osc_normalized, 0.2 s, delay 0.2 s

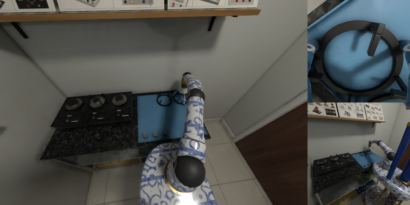R 670 -220 17, 1 -1 -100, -49 87 -2, 142, tips 0 -81 147, 71 42 146, -71 41 147. Base. Camera 17 141 761, 64 -9 -76, -13 -99 0

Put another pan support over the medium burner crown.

[-0.004, 0.007, 0.117, 0.000, 0.000, 0.000, -0.87, 0.000, 0.000, 0.000, 0.000, 0.000, 0.000, 0.000, 0.000, 0.000, 0.000, 0.000, 0.000]
